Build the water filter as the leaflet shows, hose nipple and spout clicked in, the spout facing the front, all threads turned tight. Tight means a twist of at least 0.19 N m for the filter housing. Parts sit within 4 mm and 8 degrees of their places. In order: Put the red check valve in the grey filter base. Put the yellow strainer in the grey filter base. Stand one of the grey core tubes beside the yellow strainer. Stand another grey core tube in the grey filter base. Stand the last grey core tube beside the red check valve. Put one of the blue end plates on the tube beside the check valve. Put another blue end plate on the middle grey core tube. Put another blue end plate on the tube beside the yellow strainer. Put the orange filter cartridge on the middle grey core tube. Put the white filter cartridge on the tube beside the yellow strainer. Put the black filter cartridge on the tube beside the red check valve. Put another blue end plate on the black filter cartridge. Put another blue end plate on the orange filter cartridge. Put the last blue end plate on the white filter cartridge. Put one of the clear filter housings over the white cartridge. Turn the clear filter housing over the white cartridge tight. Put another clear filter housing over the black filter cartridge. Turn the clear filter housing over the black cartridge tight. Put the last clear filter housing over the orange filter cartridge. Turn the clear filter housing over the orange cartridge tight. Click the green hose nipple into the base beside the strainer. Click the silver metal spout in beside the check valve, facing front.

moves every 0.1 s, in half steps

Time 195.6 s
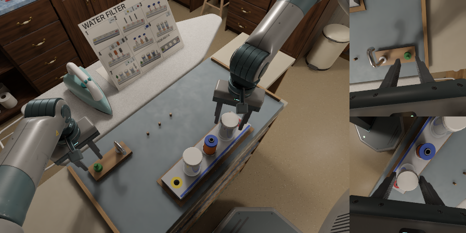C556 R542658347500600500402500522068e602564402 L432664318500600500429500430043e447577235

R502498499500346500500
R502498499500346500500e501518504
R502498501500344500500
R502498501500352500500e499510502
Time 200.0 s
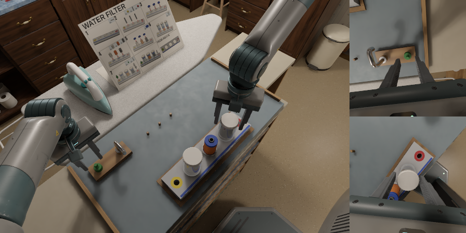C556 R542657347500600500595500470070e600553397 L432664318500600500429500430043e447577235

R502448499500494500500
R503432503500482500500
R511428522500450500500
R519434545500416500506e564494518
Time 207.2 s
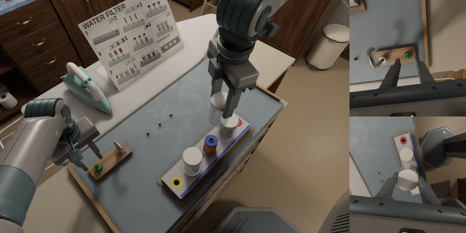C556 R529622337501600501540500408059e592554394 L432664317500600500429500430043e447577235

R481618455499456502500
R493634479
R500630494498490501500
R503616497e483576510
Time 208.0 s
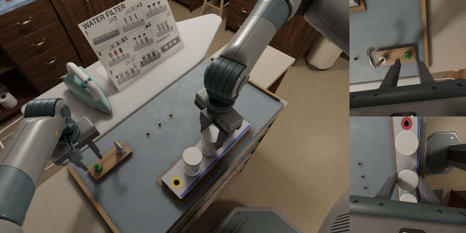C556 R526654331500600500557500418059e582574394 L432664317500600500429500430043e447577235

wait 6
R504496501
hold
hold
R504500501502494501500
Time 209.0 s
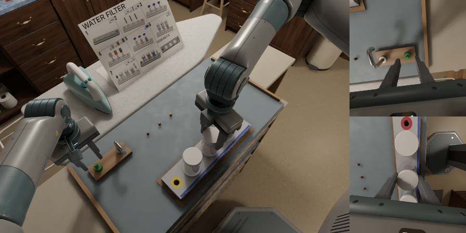C556 R526654332500600500557500418059e582574395 L432664318500600500429500430043e447577235

R504502501502490501500
R504506501500486500500
R504506501500486500500
R504508501500484500500
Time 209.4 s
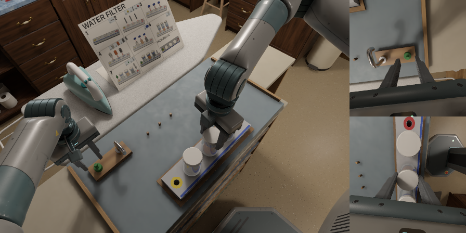C556 R527655332500600500562500422059e582575395 L432664317500600500429500430043e447577235

R504506501500486500500
R504504499500490500500
R502502501
hold
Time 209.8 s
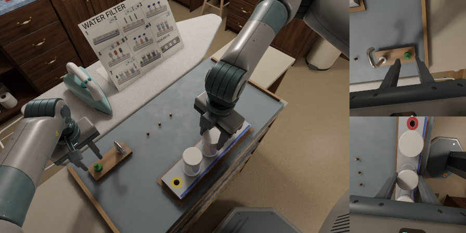C556 R527656332500600501567501425059e582575395 L432664317500600500429500430043e447577235

hold
R502500501500546500500
R502500501500592500500e500496500
R502500501500630500500
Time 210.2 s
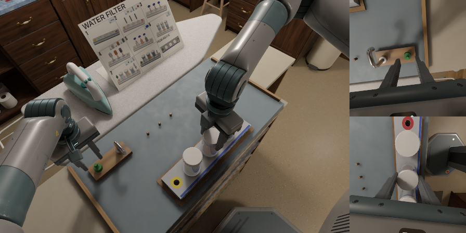C556 R527656332500600501553501415058e582575395 L432664317500600500429500430043e447577235

R502500501500646500500e499490498
R501500502500652500500
R501500502499652502500e502486499
R501500502499652502500
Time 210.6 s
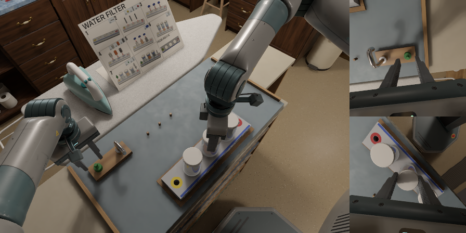C556 R527656332500600500476501403058e582573394 L432664318500600500429500430043e447577235

R501500502499654502500e501482496
R502500501499654502500
R502500501499654502500
R502500501501654502500
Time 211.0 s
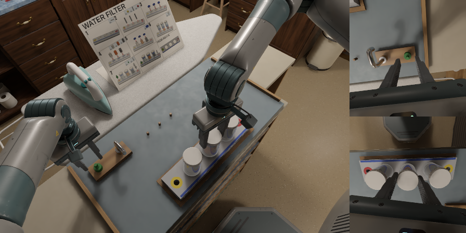C556 R527656332501600500412501452058e582570394 L432664317500600500429500430043e447577235

R502500501501654502500e499484496
R504500501501654502500
R504500501501654502500
R502500501501654502500e498482493
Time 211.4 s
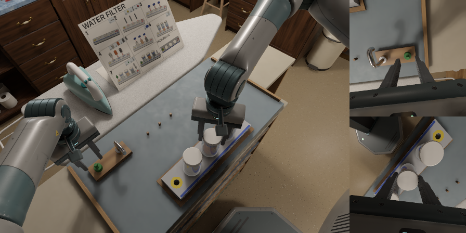C556 R527656332500600500403500523058e582568393 L432664318500600500429500430043e447577235

R502500501502652501500
R502500501502652501500e498478493
R502500501502654501500
R502500501502654501500
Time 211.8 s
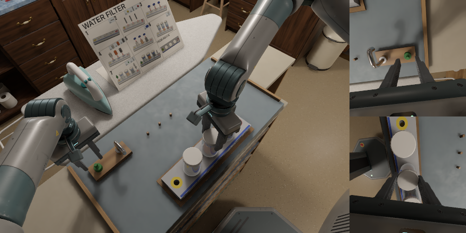C556 R527656332500600500460501592058e582565392 L432664317500600500429500430043e447577235

R502500501502654501500e496476491
R502500501502654501500
R502500501502654501500
R502500501502654501500e494474486
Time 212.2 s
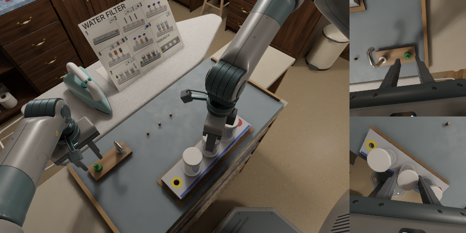C556 R527656332500600499532501595058e582561391 L432664317500600500429500430043e447577235

R502500501502654501500
R502500501502652501500
R502500501500652500500e492472483
R502500501501654498500
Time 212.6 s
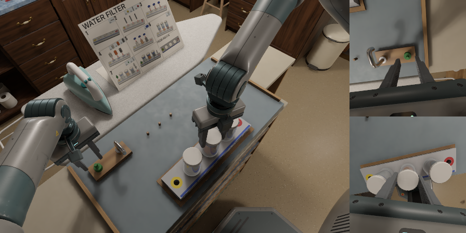C556 R527656332499600500591501541058e581557389 L432664317500600500429500430043e447577235

R502500501501646498500
R502500501501608498500
R502500501501562498500
hold
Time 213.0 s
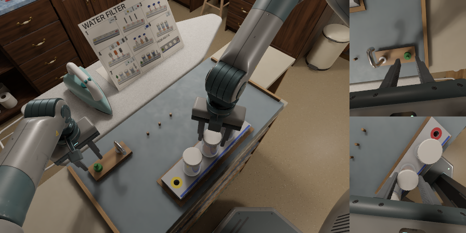C556 R527656332499600500596501471058e581553387 L432664317500600500429500430043e447577235

hold
hold
hold
R502500501500500500510
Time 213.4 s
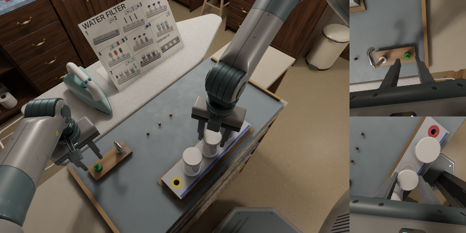C556 R527656332500600500593501464058e581552387 L432664318500600500429500430043e447577235

hold
hold
hold
R504498499501492498500
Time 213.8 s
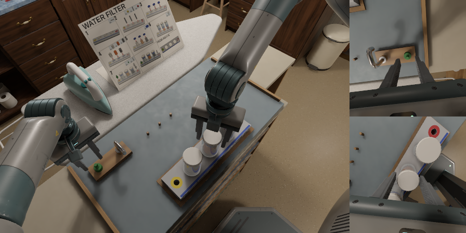C556 R527657332500600500593500464068e581553387 L432664318500600500429500430043e447577235

R504498499501452498500
R504498501500408500500
R504498501500372500500e503528513
R503498503500354500500
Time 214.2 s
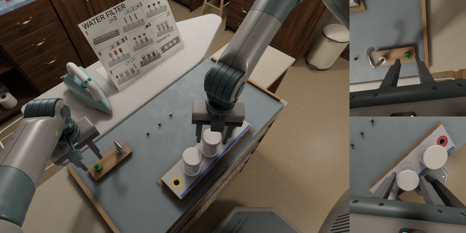C556 R527657332500600500600500491068e581555388 L432664317500600500429500430043e447577235

R502500499500346500500
R502500499500344500500e501532513
R502500499500344500500
R504498501500344500500
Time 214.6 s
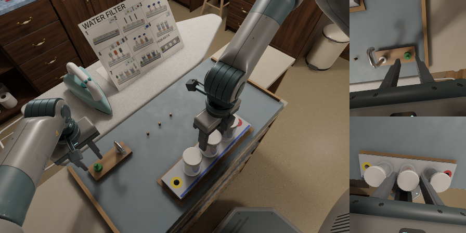C556 R527657332500600500567500575068e581559390 L432664318500600500429500430043e447577235

R504498501500344500500e503528511
R504498501500344500500
R504498499500344500500
R502498499500344500500e502524509
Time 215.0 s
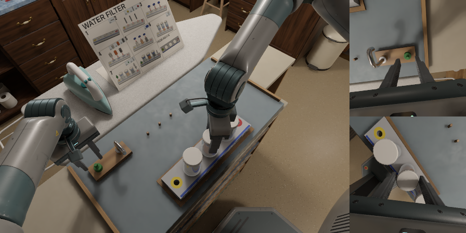C556 R527657332500600500488500599068e581563391 L432664318500600500429500430043e447577235

R502498499500344500500
R502500499500344500500
R502500501500344500500e500524506
R504498501500344500500
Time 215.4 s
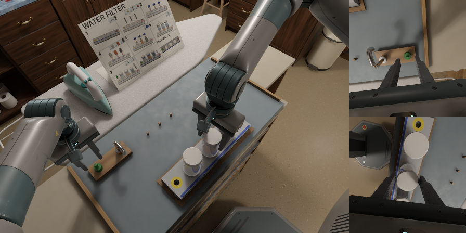C556 R527657332500600501418499557068e582567393 L432664317500600500429500430043e447577235

R504498501500344500500
R504498499501344498500e500520506
R502498499501344498500
R502500499501344498500
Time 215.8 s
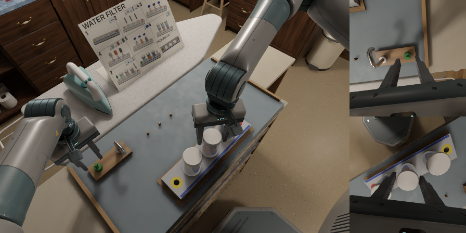C556 R527657332500600500403500477068e582570393 L432664318500600500429500430043e447577235

R502500499500352500500e501518504
R502498501500390500500
R504498501500436500485
hold
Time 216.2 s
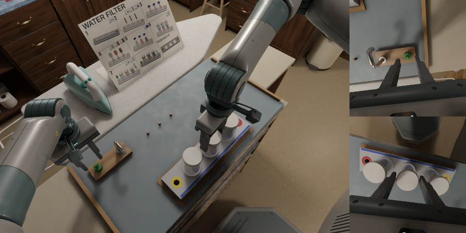C556 R527657332500600500437500422063e582572394 L432664318500600500429500430043e447577235

hold
hold
R502498499500508500500
R502498499500546500500
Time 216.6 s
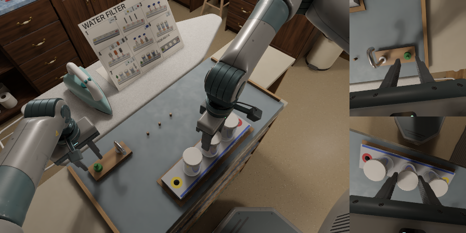C556 R527657332500600500440500420059e582572394 L432664317500600500429500430043e447577235

R502498499500592500500
R502500499500628500500e499490498
R502500499500646500500
R502500499499654502500
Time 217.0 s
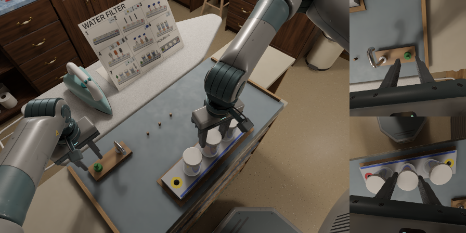C556 R527657332500600500406500465059e582570394 L432664318500600500429500430043e447577235

R502500499499656502500e499486496
R502500499499656502500
R502500499499656502500
R502500501502656501500e499482496
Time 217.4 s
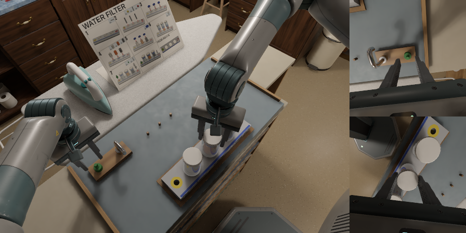C556 R527657332500600500412500547059e582568393 L432664318500600500429500430043e447577235

R502500501502656501500
R500500500502656501500
R500500500502656501500e498478493
R500500500502656501500
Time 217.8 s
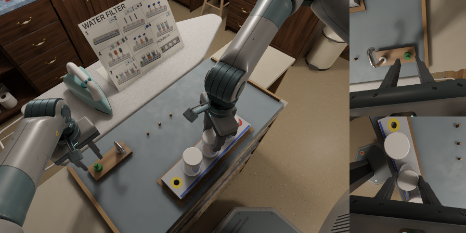C556 R527657332500600500476500597059e582565392 L432664317500600500429500430043e447577235

R500500500502656501500
R500500500502658501500e496476491
R500500500502658501500
R501500502502656501500
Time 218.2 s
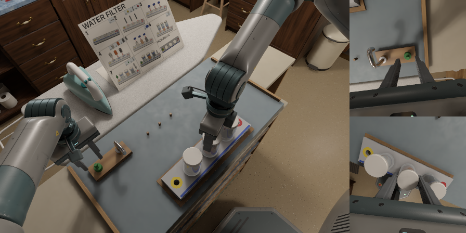C556 R527657332500600500557500582059e581561391 L432664318500600500429500430043e447577235

R501500502502656501500e494474486
R501500502502656501500
R501500502502656501500
R501500502500648500500e494472484
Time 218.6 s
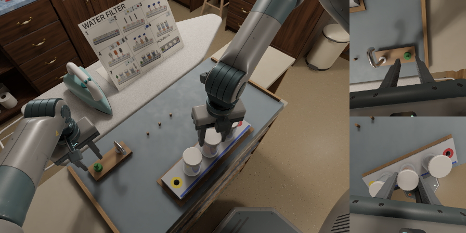C556 R527657332500600500598500522059e581557389 L432664317500600500429500430043e447577235

R501498502500610500500
hold
R501498502500528500500
hold
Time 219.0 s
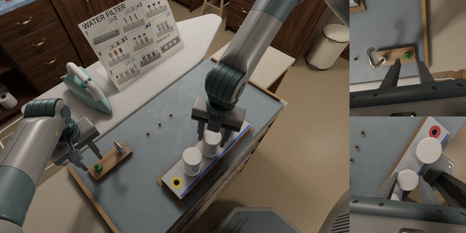C556 R527657332500600500594500465059e581553387 L432664317500600500429500430043e447577235

hold
hold
R501498502500500500510
hold
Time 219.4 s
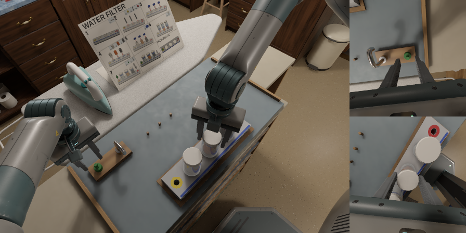C556 R527657332500600500593500464069e581553387 L432664317500600500429500430043e447577235

R504498501500492500500
R504498499500452500500
R504498499500406500500
R504500499500370500500
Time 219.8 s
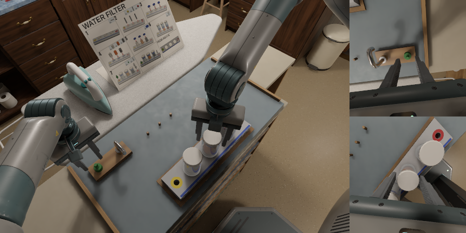C556 R527657332500600500597500475069e581555388 L432664318500600500429500430043e447577235

R504500501502354501500
R502500499500348500500e499530510
R502498499500344500500
R502498499500344500500
